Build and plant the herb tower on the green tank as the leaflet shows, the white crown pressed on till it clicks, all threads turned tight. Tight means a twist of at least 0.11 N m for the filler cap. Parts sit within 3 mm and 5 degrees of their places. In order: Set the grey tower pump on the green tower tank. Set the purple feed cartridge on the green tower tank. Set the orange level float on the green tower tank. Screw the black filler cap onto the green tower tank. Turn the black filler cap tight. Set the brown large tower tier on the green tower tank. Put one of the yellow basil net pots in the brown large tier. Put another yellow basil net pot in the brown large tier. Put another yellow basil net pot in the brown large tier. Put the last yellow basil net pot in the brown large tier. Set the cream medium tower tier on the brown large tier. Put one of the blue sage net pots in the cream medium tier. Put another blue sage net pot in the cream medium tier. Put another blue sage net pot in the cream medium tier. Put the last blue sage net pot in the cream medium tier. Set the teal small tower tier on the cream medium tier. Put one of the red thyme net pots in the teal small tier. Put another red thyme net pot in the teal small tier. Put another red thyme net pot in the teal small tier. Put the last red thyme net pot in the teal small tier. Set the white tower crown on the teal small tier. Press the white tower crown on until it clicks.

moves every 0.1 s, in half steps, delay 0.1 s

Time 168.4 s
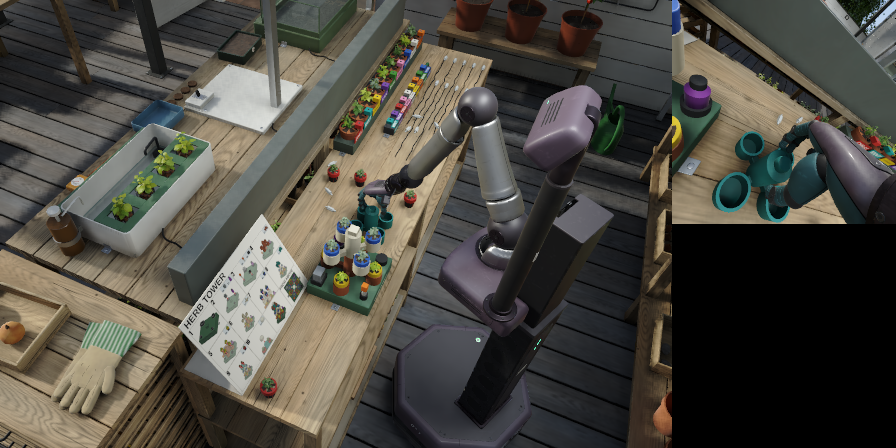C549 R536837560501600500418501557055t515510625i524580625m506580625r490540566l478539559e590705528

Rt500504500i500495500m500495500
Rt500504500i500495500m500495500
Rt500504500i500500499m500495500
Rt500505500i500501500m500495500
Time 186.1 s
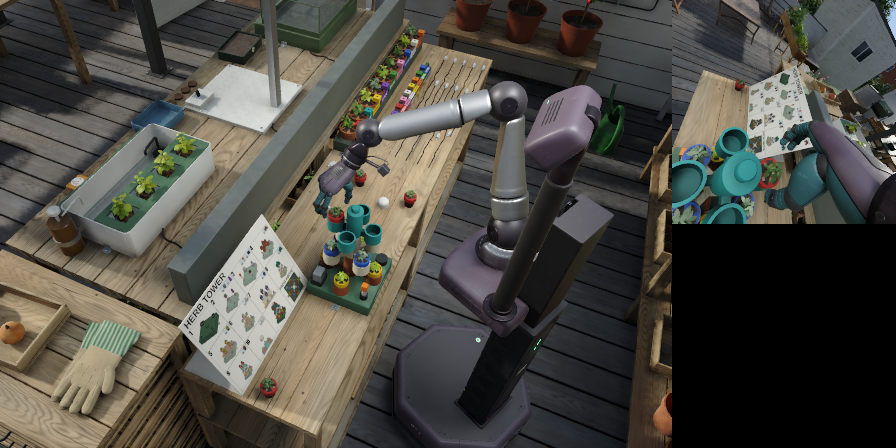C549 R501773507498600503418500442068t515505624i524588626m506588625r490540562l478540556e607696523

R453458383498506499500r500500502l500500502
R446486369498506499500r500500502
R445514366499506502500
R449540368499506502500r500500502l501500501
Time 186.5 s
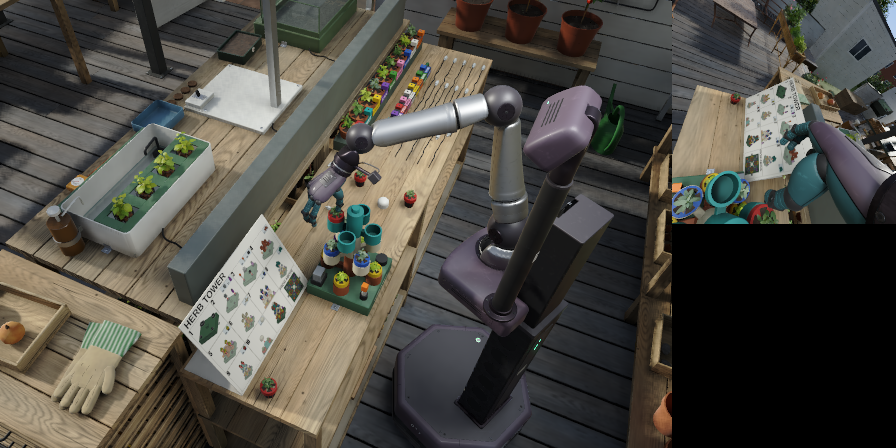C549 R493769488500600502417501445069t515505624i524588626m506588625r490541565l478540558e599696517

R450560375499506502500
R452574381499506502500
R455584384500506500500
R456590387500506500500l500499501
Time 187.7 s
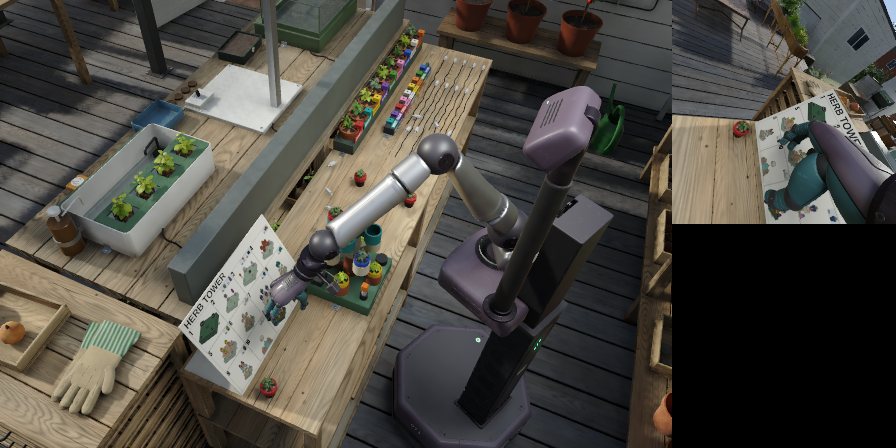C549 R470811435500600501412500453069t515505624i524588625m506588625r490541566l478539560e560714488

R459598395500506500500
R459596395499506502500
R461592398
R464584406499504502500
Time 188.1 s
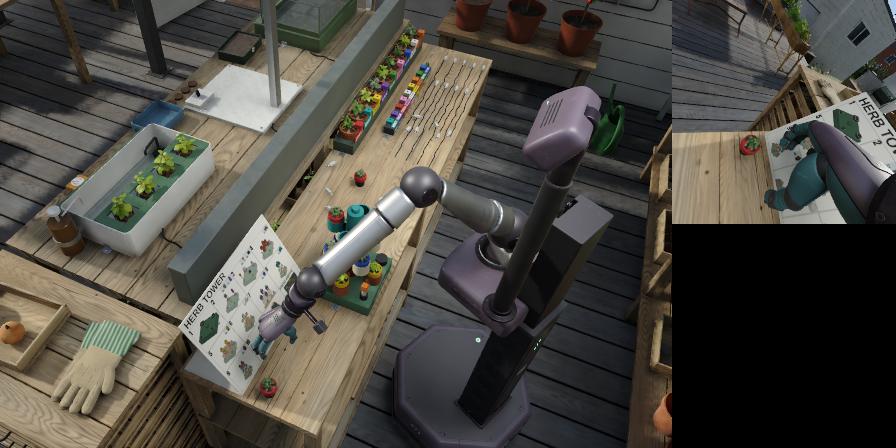C549 R463826419501600501410501455069t515505624i524588626m506588625r490541566l478539560e551728473

R471568425
R478550443499504502500
R487530465
hold
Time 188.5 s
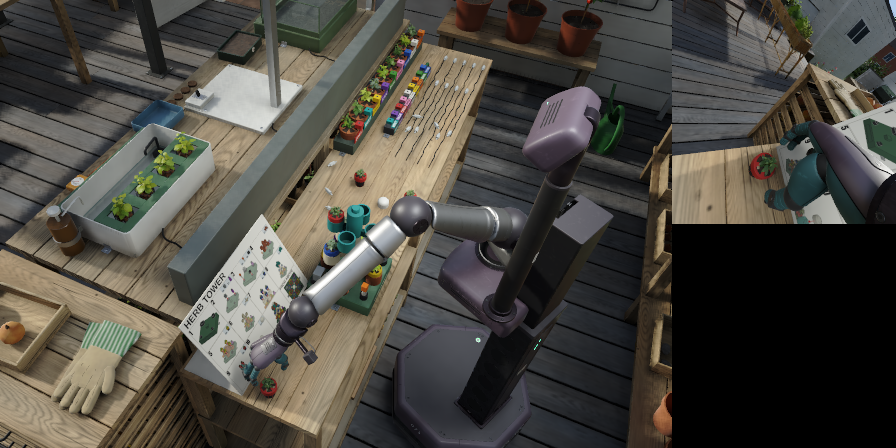C549 R458835408500600500410500457069t515505624i524588626m506588625r490541566l478539560e547739464

hold
hold
hold
R502512501t500505500i500495500m500495500
R501528503
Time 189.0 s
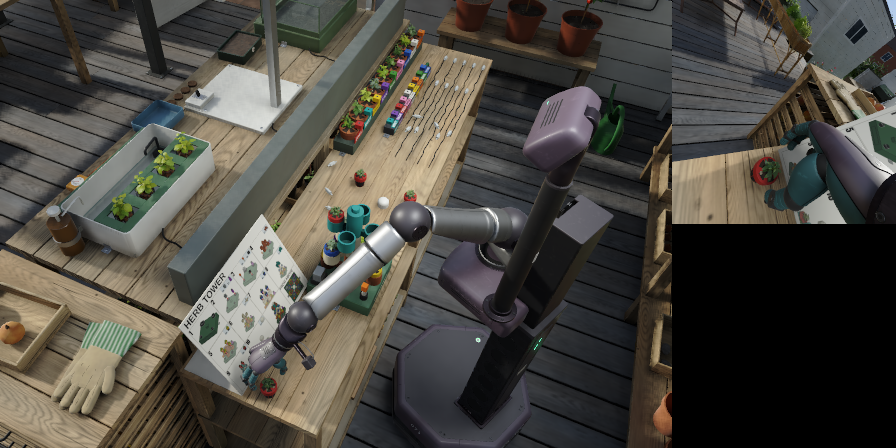C549 R458836407500600500410500457069t515505624i524588626m506588625r490541566l478539560e547740463

R501544503t500505500m500495500
R501554503t500505500i500495500m500495500
R502552501t500505500i500495500m500495500
R502548501i500495500m500495500
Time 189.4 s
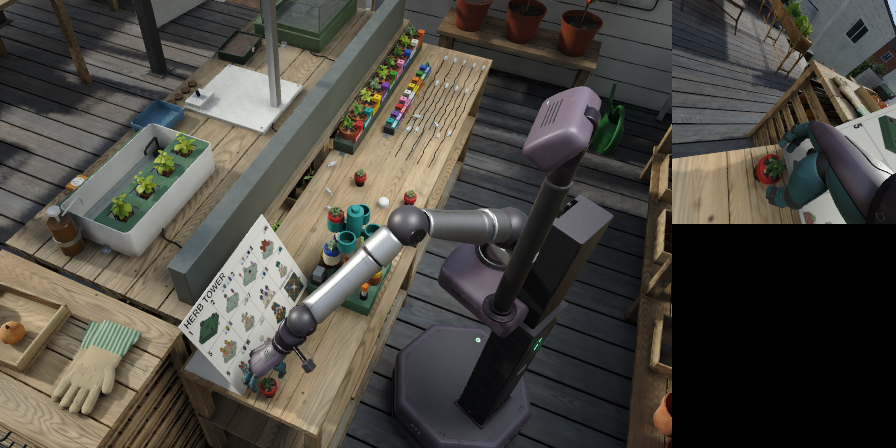C549 R458843408500600500410500457055t515511624i524581626m506582625r490541566l478539560e545744462

R500530500t500504500i500495500m500495500
R502516501t500504500i500495500m500495500
Rt500504500i500495500m500495500
Rt500504500i500494500m500495500
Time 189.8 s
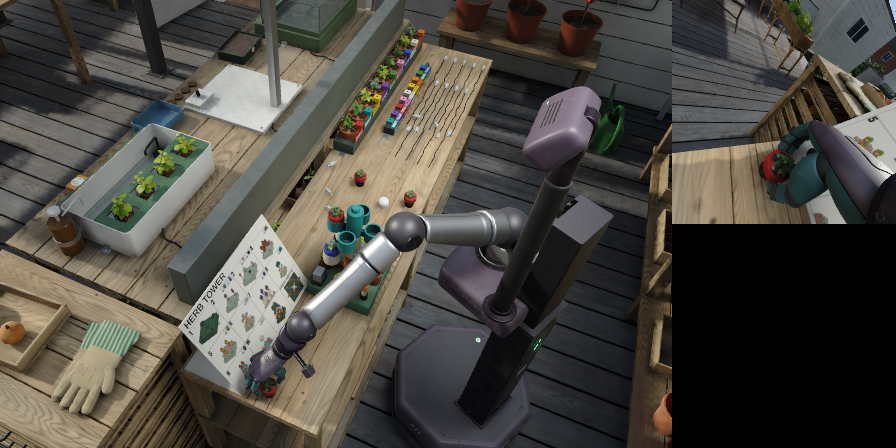C549 R457848408500600500410500457044t515516624i524575626m506575625r490541566l478539560e544747461

Rt500499500i500499500m500495500
Rt500501500i500499500m500499500
Rt501507499i499497499m500499499r500500499l500501499
Rt501512499i499495499m500497499r500500497l501500497
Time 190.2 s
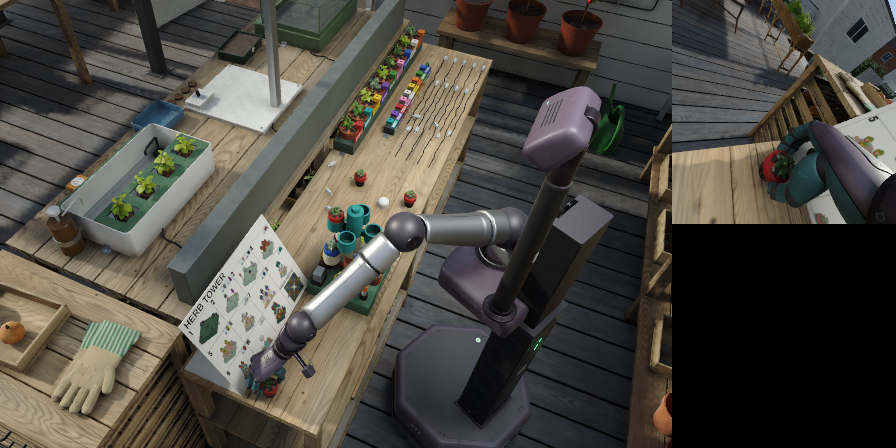C549 R457848408500600500410500457042t515516624i524573626m506573625r490541566l478539560e544747461

Rt501513498i499494499m500496498
R503496499m500495499r500500497l501501497
R503480499i499493499m500494499r500500497l501501497
R504458502r500500497
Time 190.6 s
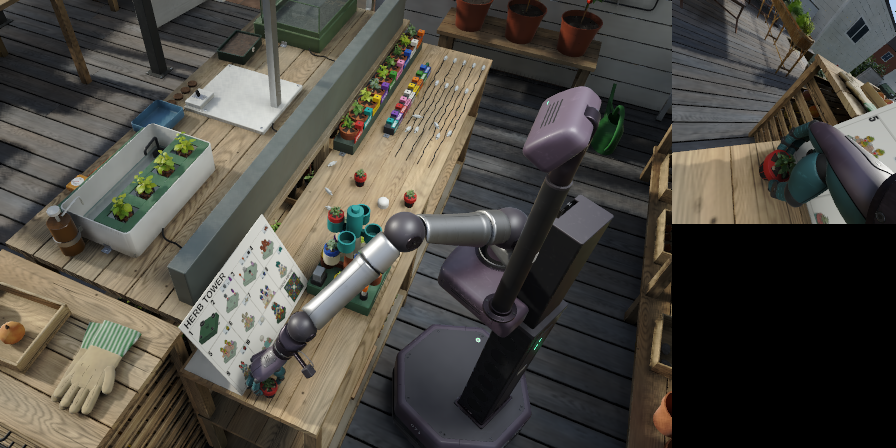C549 R458848408500600500410500457040t515518624i524573626m506573625r490540562l479540556e544747461

R511428514t500512498r500500497l500500498
R520408529
R535398554r500501497l500500498
R550398574
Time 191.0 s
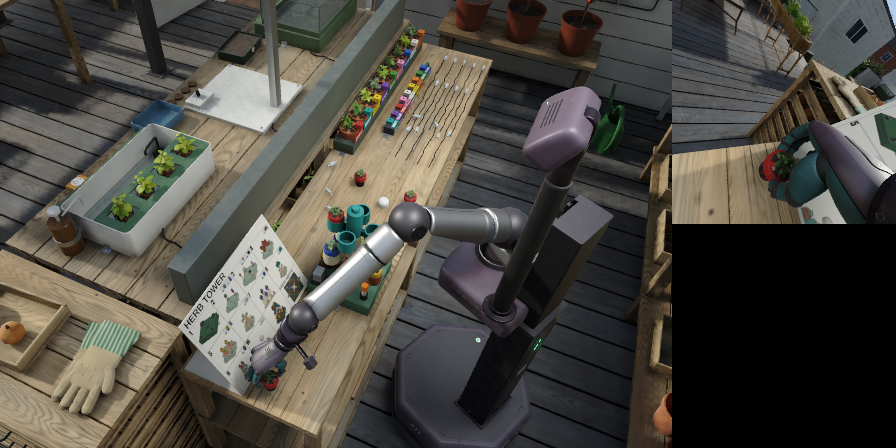C549 R460836411500600500410500457040t515518624i524573626m506572626r490541559l479540554e548736465

R558400589
R564402596r500501498l500501499
R565404597
R565404598
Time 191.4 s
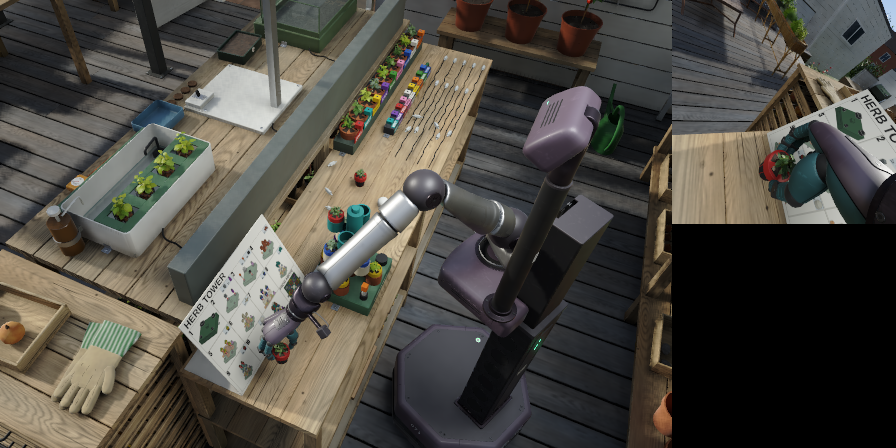C549 R469821425499600500409499458040t515518624i524573626m506572626r490542557l478541552e556719476

R565404597m500494498r499501499l500501499
R565404598
R565404597
R565404598
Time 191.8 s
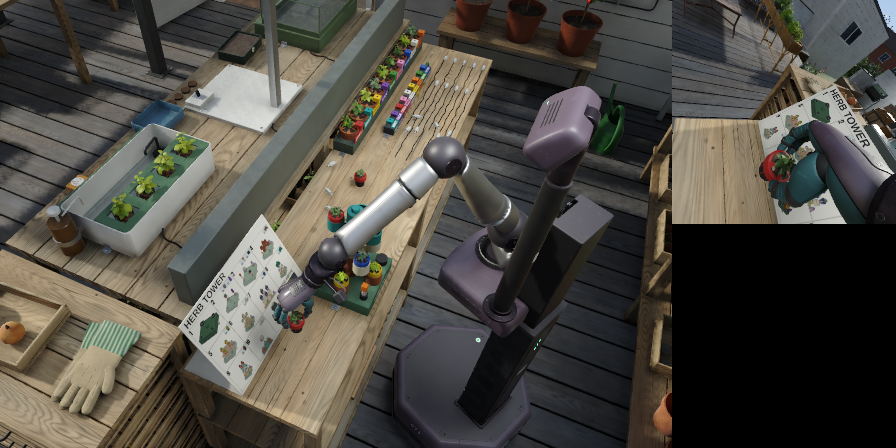C549 R478806440499600500409499458040t515517624i524573626m506572625r490543556l478542551e569706489

R565404597
R565406598
R566406599
R567410602
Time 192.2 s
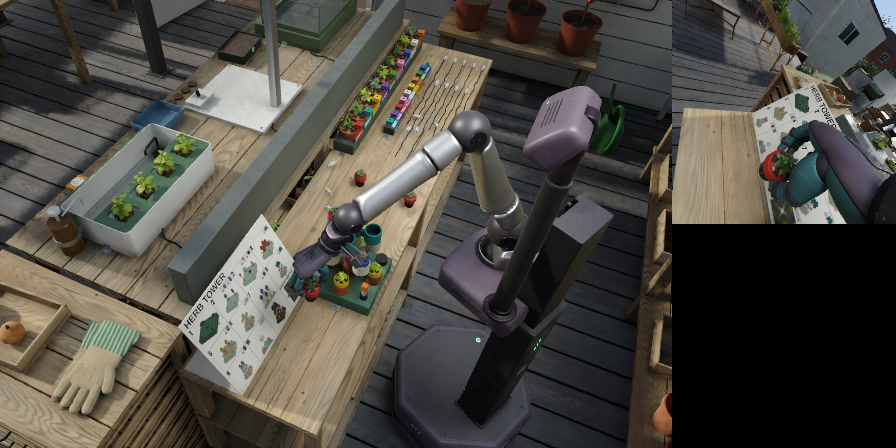C549 R488791456499600500409499458040t515517624i524573626m506572625r490543556l478542551e584698501

R569412603e609466546
R570418605e609470531
R573426609e609474513
R574436612e605476492
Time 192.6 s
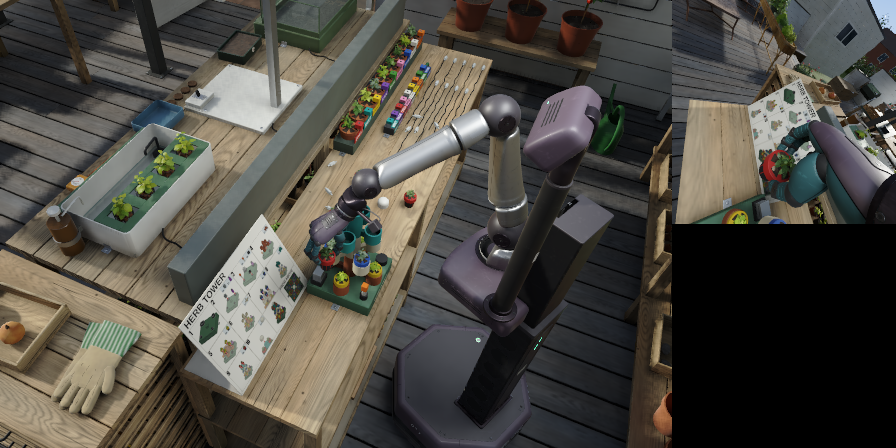C549 R499778472499600500409500458040t515517624i524573626m506572625r490543556l478542551e602692506

R573450609e595480476
R568466600e576484465
R551492575e547492475
R532516546e519498493
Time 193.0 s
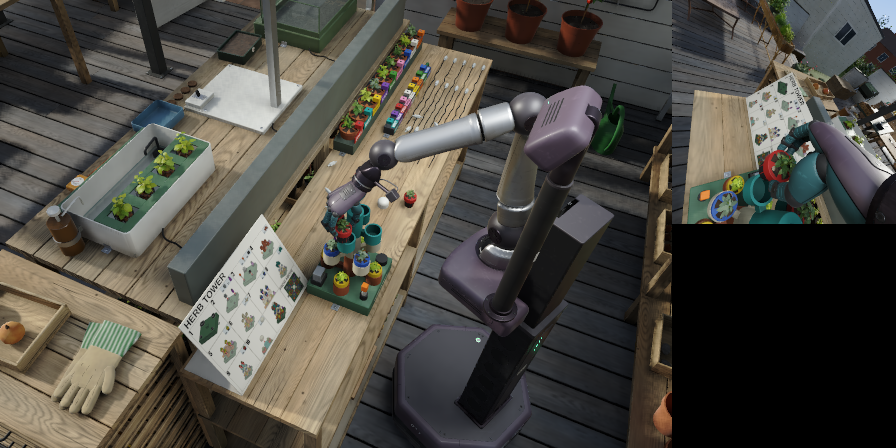C549 R509772488499600500409500457040t515517624i524573626m506572625r490543556l478542551e615689502

R517522521
hold
R505506504
hold
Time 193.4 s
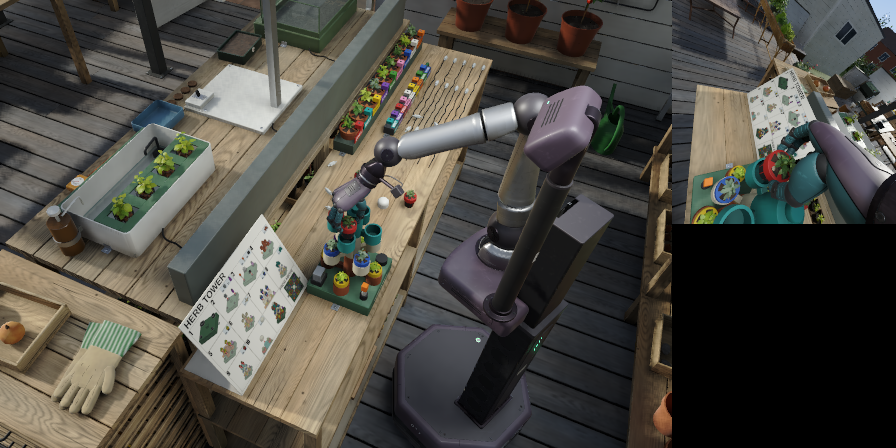C549 R511775491500600500410500457040t515517624i524573626m506572625r490543556l478542551e616689502

hold
hold
R499508502498498499500
R497520501
R496536503
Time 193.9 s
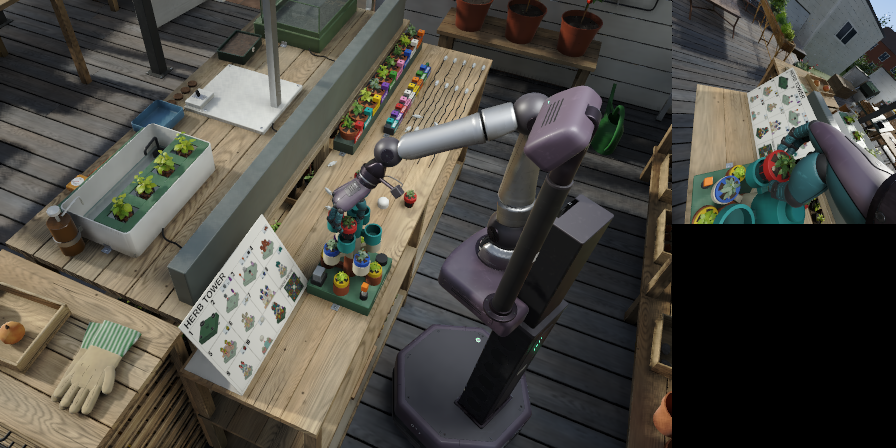C549 R511776491500600500410500457040t515517624i524573626m506572625r490543556l478542551e615690504

R499548502
R502552501
R503548499
R503532499
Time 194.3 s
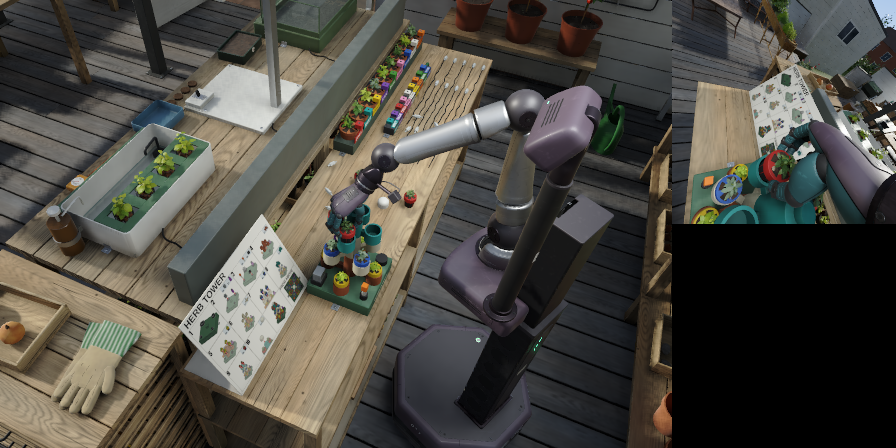C549 R510783491501600499410500457040t515517624i524573626m506572625r490543556l478542551e611691509

hold
hold
hold
hold
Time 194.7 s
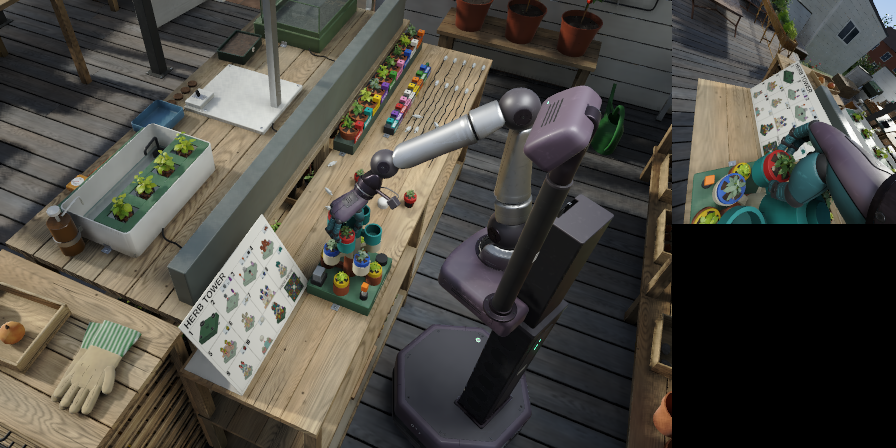C549 R510786491501600499410500457040t515517624i524573626m506572625r490543556l478542551e610692510

Rt500506499i500497499m500497499
Rt500501500i500499500m500499500
Rt500498500i500502500m500502500
R503494499t500496500i500505500m500504500
R503478499t500490500i500512500m500513500r500499502l500499501
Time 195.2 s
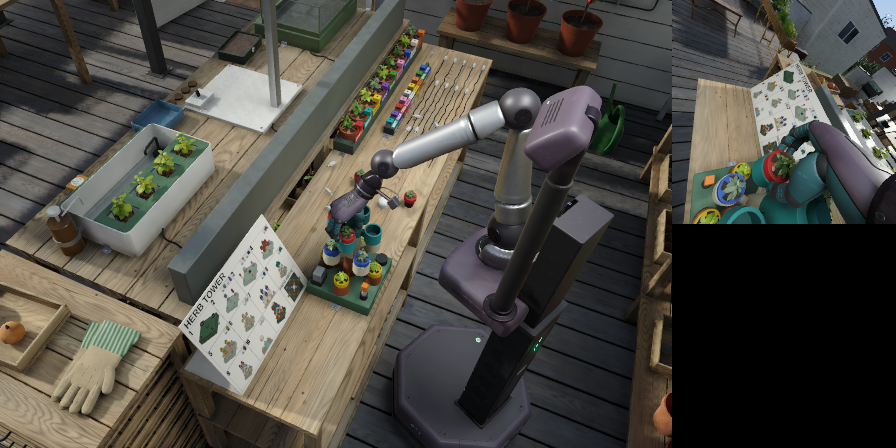C549 R510786491501600499410500456045t514515624i524575625m506574625r490543556l478542551e610692510

R504456502t500487500i500514500m500516500r500499504l500499503
R505422504500502500500t501492500m500512500
R512398512500506500500m500505500r500499507l501499505
R526388534500516500500t500501500i500501500r500499505
